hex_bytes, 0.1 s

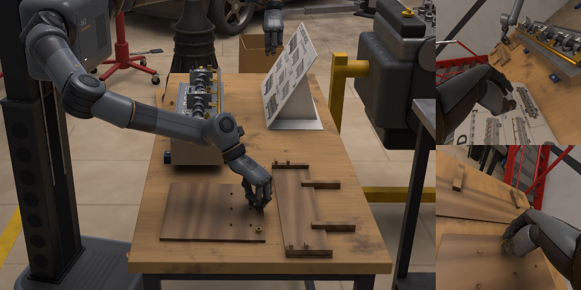R 103 838 1338, 0 100 0, 82 0 -57, 7, tips 17 34 124, 25 59 124, 6 58 124, -13 40 67. L 180 630 1997, 1 100 0, -2 0 100, 20, tips 17 -29 123, 25 -65 125, 6 -65 124, -13 -40 67. Base. Camera 865, 0 45 89, 100 0 0

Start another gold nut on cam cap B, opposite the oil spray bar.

800800800800800800FFF80E8707BE7FF7C87E58007C77E28008007F3800800800800800800C98800800800800800800800800800800800800800800800
